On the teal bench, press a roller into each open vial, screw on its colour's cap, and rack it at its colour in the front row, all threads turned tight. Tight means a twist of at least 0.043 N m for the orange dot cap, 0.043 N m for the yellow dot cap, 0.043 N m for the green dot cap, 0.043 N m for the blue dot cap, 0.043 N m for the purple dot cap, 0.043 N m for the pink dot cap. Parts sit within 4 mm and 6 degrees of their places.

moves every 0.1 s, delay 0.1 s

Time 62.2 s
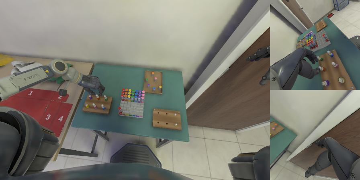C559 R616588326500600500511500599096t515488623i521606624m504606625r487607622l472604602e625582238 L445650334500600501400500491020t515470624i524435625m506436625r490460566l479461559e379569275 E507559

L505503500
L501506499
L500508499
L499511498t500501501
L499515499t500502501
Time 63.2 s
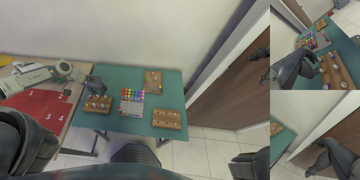C559 R616589327500600500511500599096t515488623i521606624m504606625r487607622l472604602e625582239 L446652336498600501401498490018t515468623i524435625m506436625r490460566l479461559e380570279 E507559

Lt501506503
L498516499
L498509499
L500501498t501505502
L506488496499502497500
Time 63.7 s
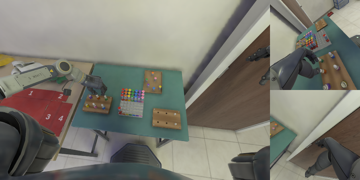C559 R616588327500600500511500599096t515488623i521606624m504606625r487607622l472604602e625582239 L447651335498600501400498490020t514471625i524435625m506436625r490460566l479461559e380569279 E507559

L516478492500505498500i500501501
L532480486501509499500t500497499
L545490481500511499500t500496498
L551497481500513499500e516502531
L551500482500513500500t499498499e520504534
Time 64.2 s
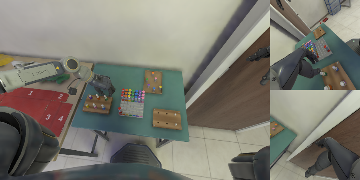C559 R616588326500600500511500599096t515488623i521606624m504606625r487607622l472604602e625581238 L463644329500600500400500505021t516471625i524436626m506436625r490460566l479461559e382565284 E507559

L550500482500513500500
L549500481500513500500
L550500480500513499500
L550500480500513499500
L550499480500513500500
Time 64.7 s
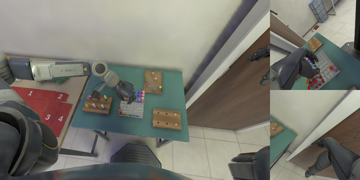C559 R616588326500600500511500599096t515488623i521606624m504606625r487607622l472604602e625581237 L488644320499600500404499527019t515470624i524436626m506436625r490460566l479461559e397565304 E507559

L550499481500513500500e544508530
L550500482500513499500
L549500481500513499500
L549500481501513499500
L549500481501513499500
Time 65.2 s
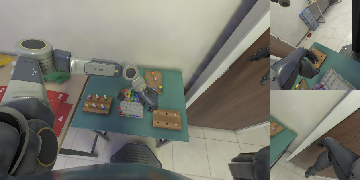C559 R616588326500600500511500599096t515488623i521606624m504606625r487607622l472604602e625581237 L518644309499600500415500552019t515470624i524436626m506436625r490460566l479461559e422569320 E507559

L549500481500513500500
L549502481500513500500
L547510482500513499500
L544520483500512499500
L540529484500510499500
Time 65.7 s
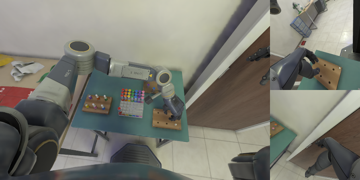C559 R616588326500600500511500599096t515488623i521606624m504606625r487607622l472604602e625581237 L545647300499600500430500572019t515470624i524436626m506436625r490460566l479461559e452573324 E507559

L535532486501509499500
L522528491501506499500
L508521495
L501511499500500499500
hold
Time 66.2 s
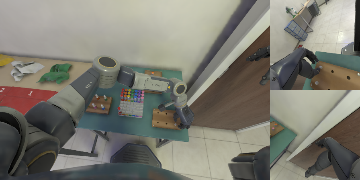C559 R616588326500600500511500599096t515488623i521606624m504606625r487607622l472604602e624581238 L558662295500600500439500579019t515470624i524436626m506436625r490460566l479461559e472584318 E507559

hold
hold
hold
hold
hold
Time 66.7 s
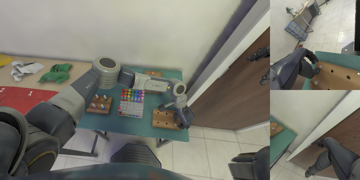C559 R616588326500600500511500599096t515488623i521606624m504606625r487607622l472604602e625581238 L558662295500600500439500579019t515470624i524436626m506436625r490460566l479461559e473584317 E507559

L498499499
hold
hold
hold
L499506499
L499512499
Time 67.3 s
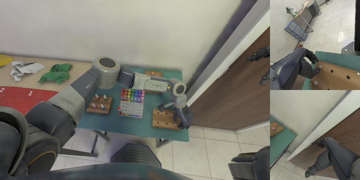C559 R616588326500600500511500599096t515488623i521606624m504606625r487607622l472604602e625581238 L558662295500600500439500579019t515470624i524436626m506436625r490460566l479461559e472584317 E507559

L499514499
L499512499
L499509499
L499505499t500496500i500506499m500504500
L499501499m500505500
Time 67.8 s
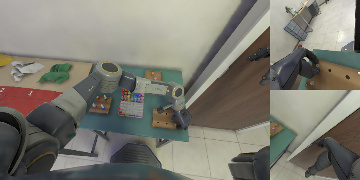C559 R616588326500600500511500599096t515488623i521606624m504606625r487607622l472604602e625581238 L558669295500600500439500579019t515470624i524436626m506436625r490460566l479461559e474588315 E507559

L499500499t500496500i500506500
Lt500496500i500504500m500505500
Lt500496500i500505500m500505500
Lt500496500i500506500m500505500
Lt500495500m500505500
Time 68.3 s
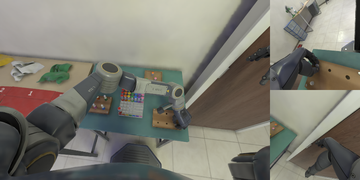C559 R616588326500600500511500599096t515488623i521606624m504606625r487607622l472604602e625581238 L558669295500600500439500579006t515465625i524445626m506444625r490460566l479461559e474588315 E507559

L499499499t500500499i499500500m500505500
L498492499t501495498i499502499m500501499
L495483500t501490497i498505498m500502498r500500498l500499498
L484472503501496498500m500501498r500500497l501500497
L471466505501493497500l501500497
